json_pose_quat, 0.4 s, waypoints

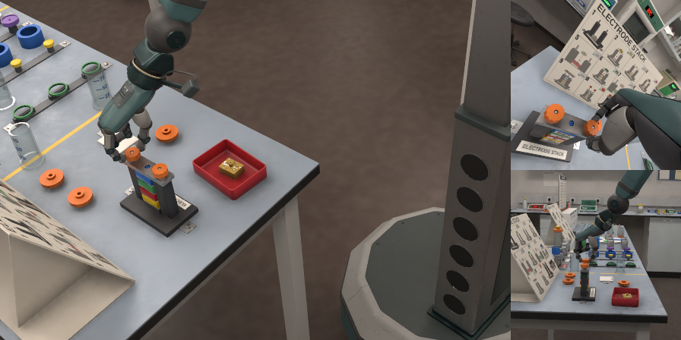R 279 645 985, 5 -1 -100, 28 96 1, 12, tips 8 28 123, 16 66 124, 7 44 63. Base. Camera -610 1089 1826, 56 -45 -69, -70 -71 -10
{"arm": {"position": [0.279, 0.645, 0.985], "rotation": [0.024, 0.141, 0.990, 0.000], "gripper": 0.012, "thumb": [0.008, 0.028, 0.123], "index": [0.016, 0.066, 0.124], "middle": [0.007, 0.044, 0.063]}, "base": [0.000, 0.000, 0.000]}

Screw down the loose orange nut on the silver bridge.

{"arm": {"position": [0.277, 0.644, 0.983], "rotation": [0.255, -0.127, 0.958, 0.039], "gripper": 0.000, "thumb": [0.018, 0.060, 0.110], "index": [0.020, 0.036, 0.112], "middle": [0.006, 0.043, 0.068]}}
